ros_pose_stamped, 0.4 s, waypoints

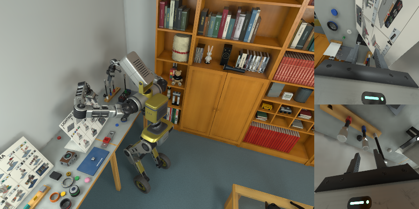R 643 -120 204, 15 31 -94, -90 45 0, 40. L 442 225 244, 11 -33 -94, 95 32 0, 45. Base. Camera -739 913 1227, 46 -63 -62, -79 -61 3
right_pose: {position: {x: 0.6428, y: -0.1197, z: 0.2041}, orientation: {x: -0.518, y: 0.837, z: 0.092, w: 0.147}}
right_gripper: {position: 0.0401}
left_pose: {position: {x: 0.4421, y: 0.2246, z: 0.2443}, orientation: {x: 0.574, y: 0.799, z: -0.103, w: 0.144}}
left_gripper: {position: 0.0449}
base: {forward: 0.0000, left: 0.0000, turn_left: 0.000}

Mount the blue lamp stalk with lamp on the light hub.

right_pose: {position: {x: 0.6437, y: -0.1197, z: 0.1594}, orientation: {x: -0.518, y: 0.837, z: 0.092, w: 0.148}}
left_pose: {position: {x: 0.4424, y: 0.2245, z: 0.2442}, orientation: {x: 0.574, y: 0.799, z: -0.103, w: 0.144}}
